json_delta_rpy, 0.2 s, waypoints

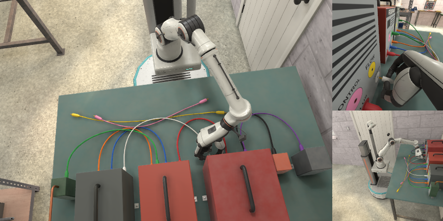R 797 96 832, 52 -4 -85, -8 -100 -1, 2, tips 25 49 154, 26 81 157, 9 64 89, -14 62 79, -31 59 72. Base. Camera 1034 -56 2021, -40 -1 -92, 13 99 -7

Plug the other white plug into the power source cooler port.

{"arm": {"position": {"x": 4.4, "y": 0.1, "z": 0.6}, "rotation": {"roll": 0.1, "pitch": -0.3, "yaw": 0.1}, "grip": 0.00, "thumb": {"thumb_x": 1.0, "thumb_y": 6.5, "thumb_z": -2.5}, "index": {"index_x": 1.0, "index_y": -7.4, "index_z": -3.9}, "middle": {"middle_x": 0.0, "middle_y": -0.6, "middle_z": 0.3}, "ring": {"ring_x": -0.5, "ring_y": -0.1, "ring_z": -0.1}, "little": {"little_x": 1.1, "little_y": -0.9, "little_z": 0.6}}}
